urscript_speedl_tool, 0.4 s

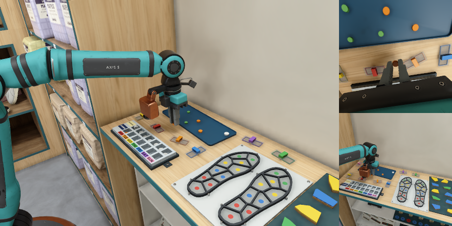R -14 468 836, 1 100 0, 62 0 -78, 15. Camera 523, -3 46 89, 100 7 0

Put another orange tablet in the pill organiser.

speedl(in_tool([-0.224, -0.083, 0.010, 0.00, 0.00, 0.00]), a=5)
rq_move(255)
